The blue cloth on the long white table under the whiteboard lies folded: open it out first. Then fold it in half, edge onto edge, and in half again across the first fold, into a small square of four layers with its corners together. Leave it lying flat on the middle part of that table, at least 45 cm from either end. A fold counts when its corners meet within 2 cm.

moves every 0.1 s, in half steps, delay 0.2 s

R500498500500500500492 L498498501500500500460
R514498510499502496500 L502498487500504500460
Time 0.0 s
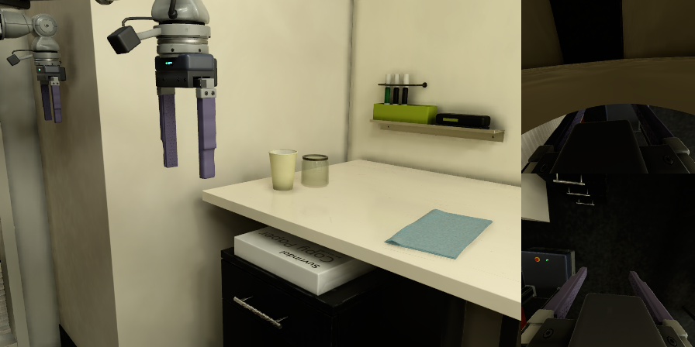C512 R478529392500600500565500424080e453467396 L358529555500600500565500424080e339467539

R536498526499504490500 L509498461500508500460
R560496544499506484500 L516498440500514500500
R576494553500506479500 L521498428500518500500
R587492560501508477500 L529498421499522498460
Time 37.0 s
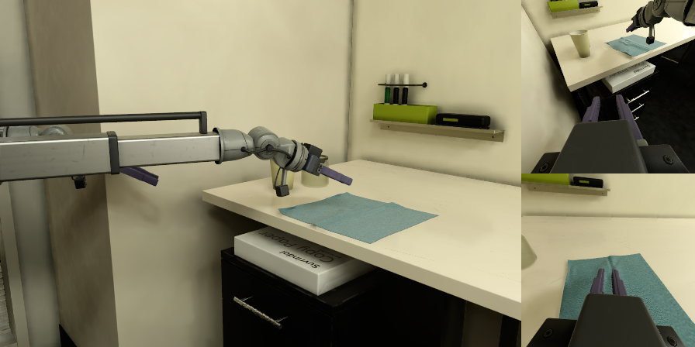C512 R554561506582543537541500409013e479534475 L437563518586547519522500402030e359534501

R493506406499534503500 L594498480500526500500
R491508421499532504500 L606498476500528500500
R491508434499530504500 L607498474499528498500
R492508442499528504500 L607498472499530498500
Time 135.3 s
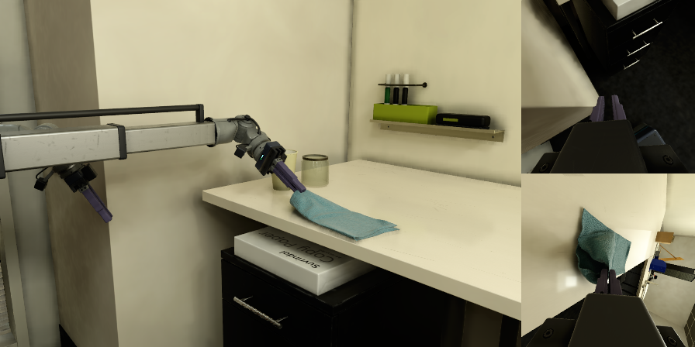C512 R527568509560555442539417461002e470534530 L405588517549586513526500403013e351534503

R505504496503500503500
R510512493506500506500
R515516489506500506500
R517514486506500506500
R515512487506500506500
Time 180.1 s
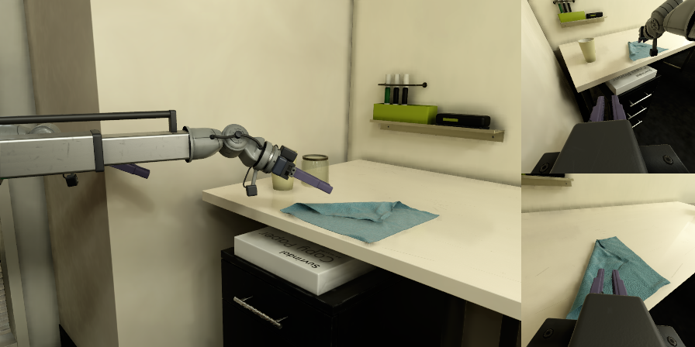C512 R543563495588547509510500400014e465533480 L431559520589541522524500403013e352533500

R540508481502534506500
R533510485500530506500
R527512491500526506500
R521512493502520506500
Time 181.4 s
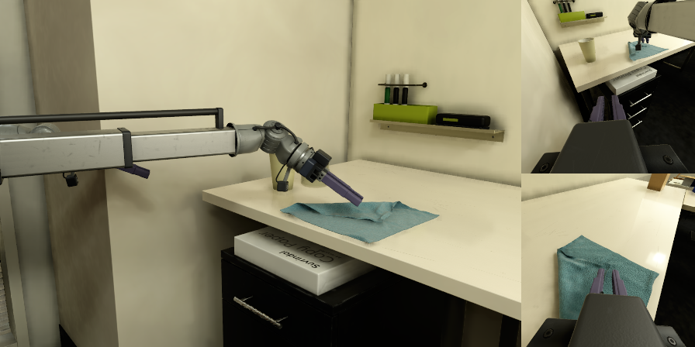C512 R558568488578555472466500406014e486533495 L431559520589541522524500403013e352533500

R516530505507520517500
R511528503507514517500
R503524501506504513500
R497518499506498511500
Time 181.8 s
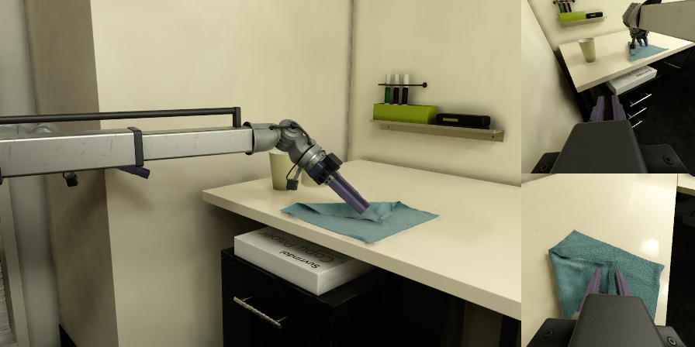C512 R561574489568564464453500412029e495533500 L432559520589541522524500403013e352533500

R498512501505498509500
R498506501
R498500501
hold
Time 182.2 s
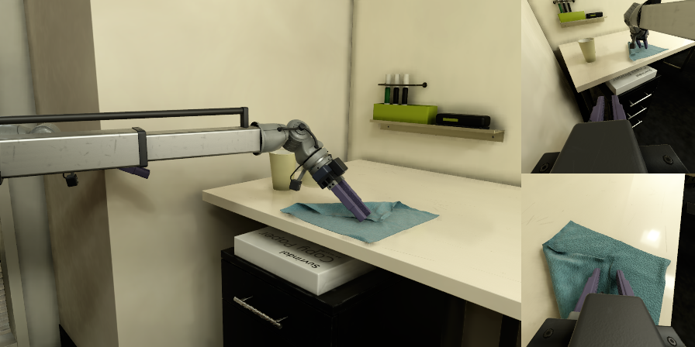C512 R561578489563571467453500411030e499533499 L432559520589541522524500403013e352533500

hold
hold
R500498500500498500497
R500498500500498500496
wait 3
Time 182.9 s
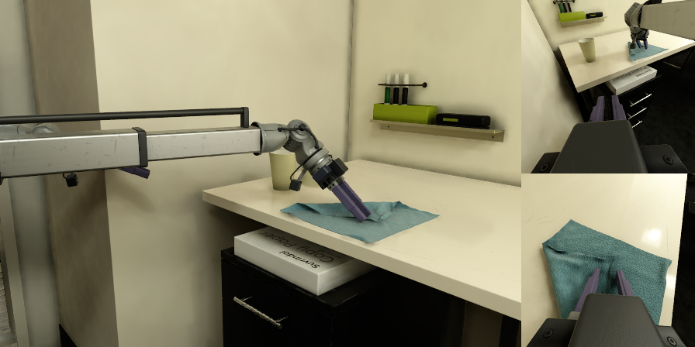C512 R562578489563571468454500411030e499533499 L431559520589541522524500403013e352533500

R498496501499502498497
hold
R498498501500500500497
hold
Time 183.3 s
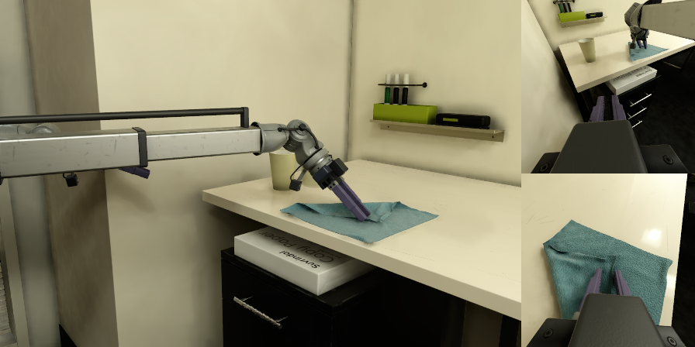C512 R562578489563571468454500411023e499533499 L431559520589541522524500403013e352533500

R499498498500500500497
hold
R500498500500500500497
hold
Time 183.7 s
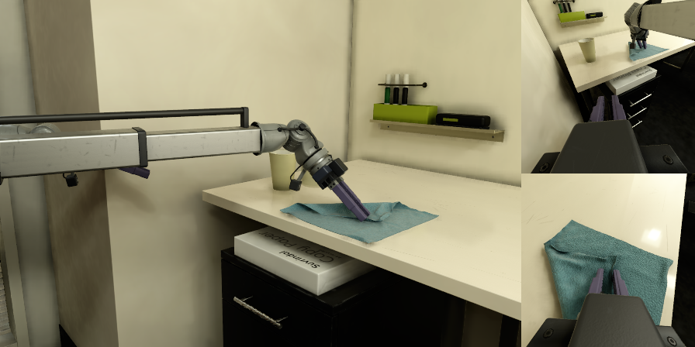C512 R561578489563571468454500411017e499533499 L431559520589541522524500403013e352533500

R498496501499500498497
hold
R498498501500500500497
hold
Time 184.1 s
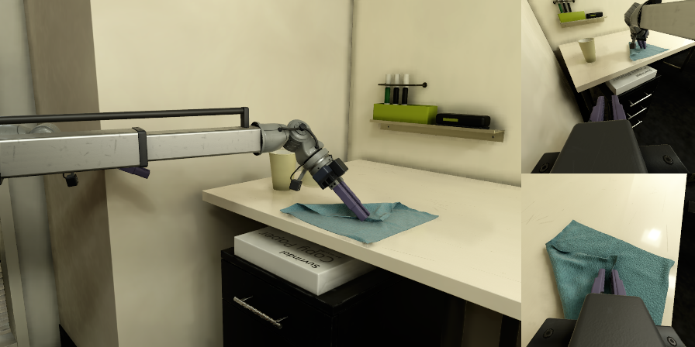C512 R562578489563571468454500411011e499533499 L431559520589541522524500403013e352533500

R500498500500500500497
hold
hold
hold
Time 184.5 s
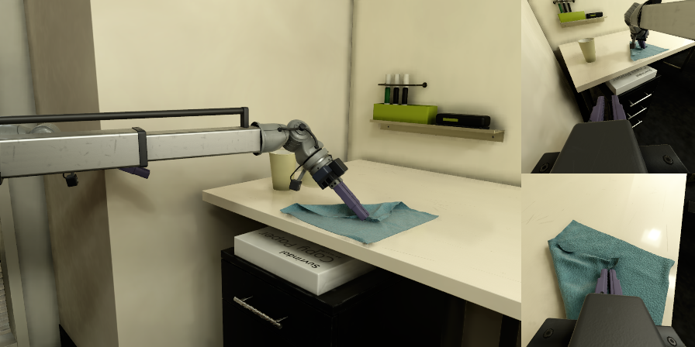C512 R562578489563571468454500411002e500533499 L431559520589541522524500403013e352533500

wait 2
R498486501496502493500
R499474503491502486500
R497468509491502484500
R497468511493502483500
R497470511493500485500
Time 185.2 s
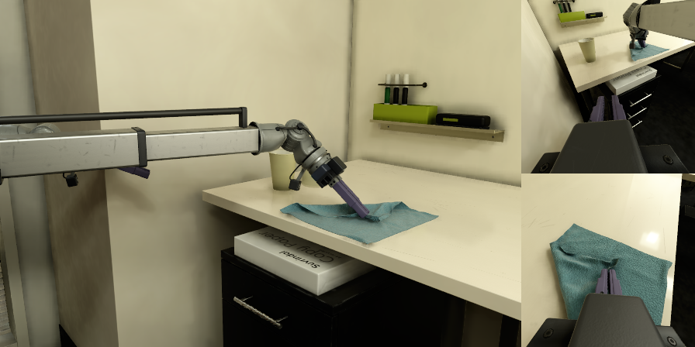C512 R562575490566566465453500412002e497533502 L432559520589541522524500403013e352533500

R497474509494500487500
R499482509
R499492504
R500496500499500498500
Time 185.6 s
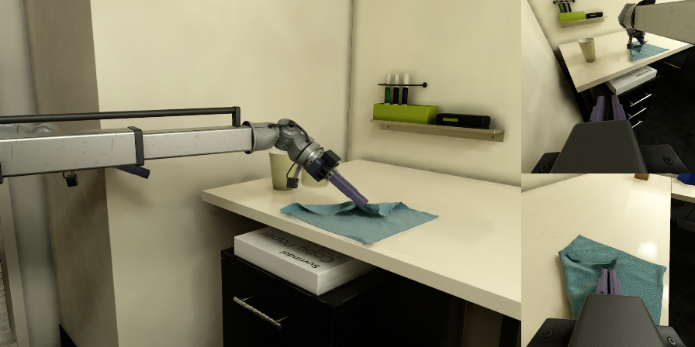C512 R561570492572558461452500412002e494533504 L432559520589541522524500403013e352533500

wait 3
R498498501
hold
R499494503497498499500
R497480505495492491500
R497468511493486485500
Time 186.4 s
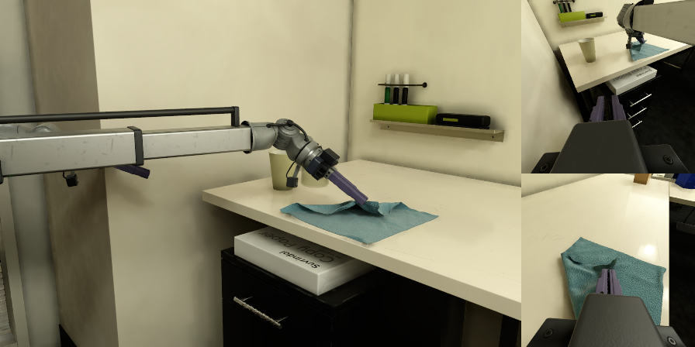C512 R561569493573557461453500412002e494533505 L432559520589541522524500403013e352533500

R497458518491480480500
R497454524491476478500
R497456528493470479500
R497460535496468480500
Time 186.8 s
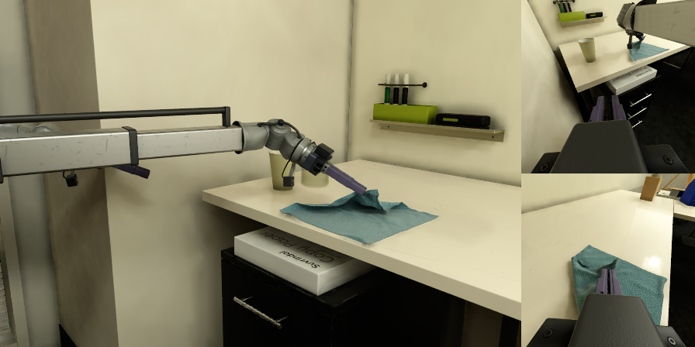C512 R561563495582547467463500407002e489533504 L432559520589541522524500403013e352533500

R496464541496466482500
R494468546498466486500
R493472551498464488500
R494478552499462490500
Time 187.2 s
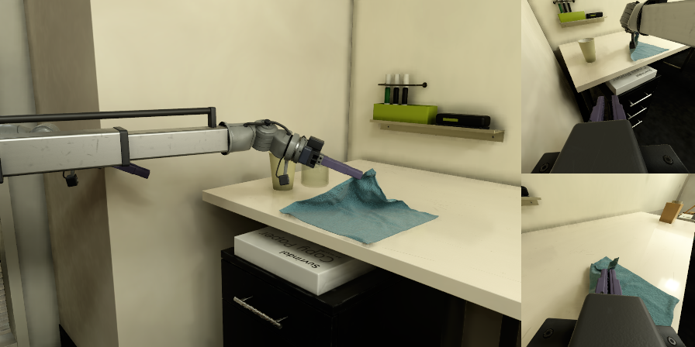C512 R561556503593535486486500401002e481533501 L431559520589541522524500403013e352533500

R494486552500462494500
R496496552501464497500
R494506552499464504500
R495516550499464509500
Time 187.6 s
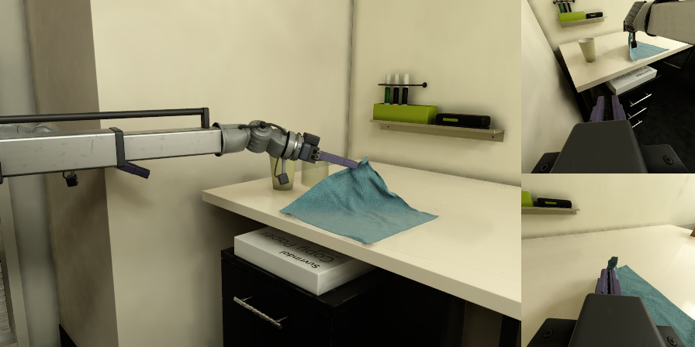C512 R560552514595530512512500401002e478533496 L431559520589541522524500403013e352533500

R496524546495464512500
R496532546494466514500
R494538546491466518500
R493540544489468518500
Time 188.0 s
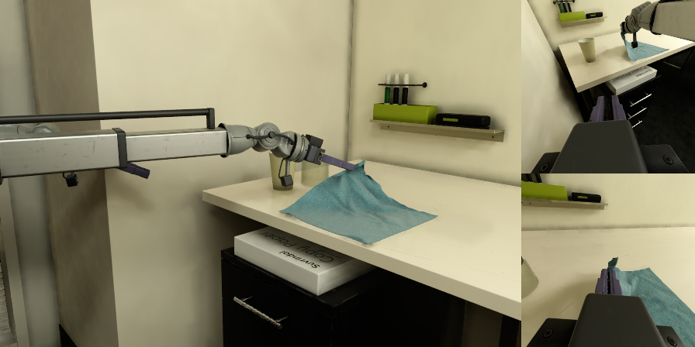C512 R559557524587537534537500407002e481533493 L431559520589541522524500403013e352533500

R494544540488472521500
R495546535488476521500
R496542527487480519500
R497536518487484517500
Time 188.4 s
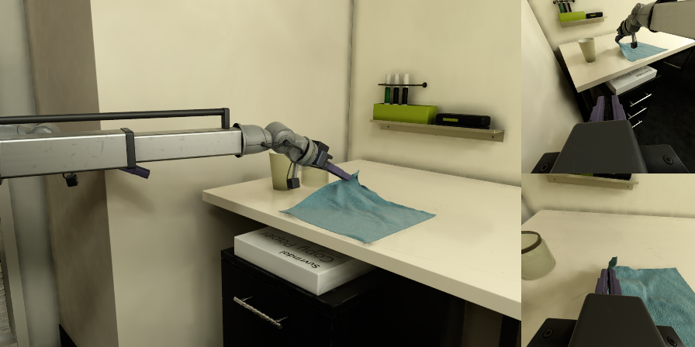C512 R558567534569553548557500418002e492533494 L431559520589541522524500403013e352533500

R498532513488490514500
R499522509491494511500
R497510505
hold
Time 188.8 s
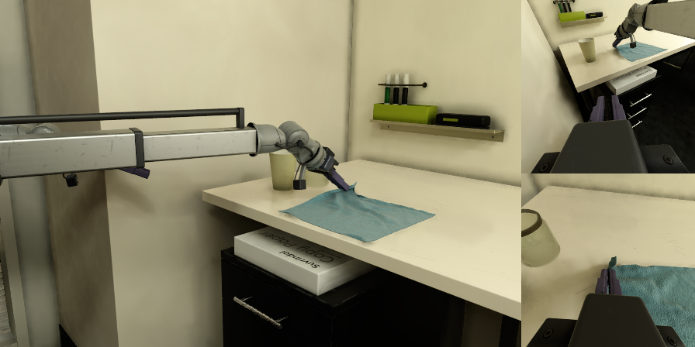C512 R558573537560564549564499423002e497533496 L432559520589541522524500403013e352533500

hold
hold
hold
R498498501500500500511
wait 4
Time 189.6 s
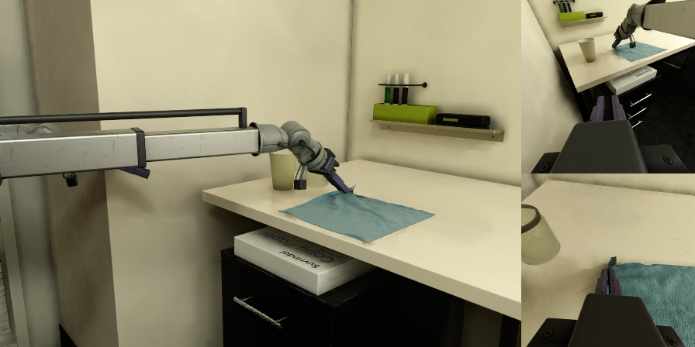C512 R558574537558565548564500423002e498533497 L432559520589541522524500403013e352533500

hold
hold
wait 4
R494502506499500503500
R486506515497500503500
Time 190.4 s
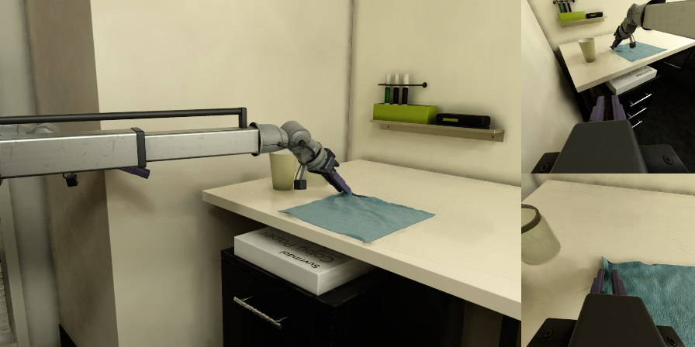C512 R558574537558565549564500423013e499533497 L432559520589541522524500403013e352533500

R480506523497500503500
R475504527
R472496530501500497500
R472484530506498494500
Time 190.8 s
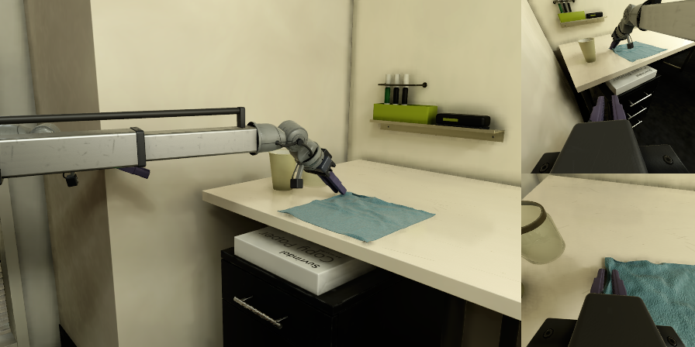C512 R554576542557568547564500423013e496533501 L432559520589541522524500403013e352533500

R481468519512500486500
R491454505517502480500
R494458487513508483500
R497474472509516489500
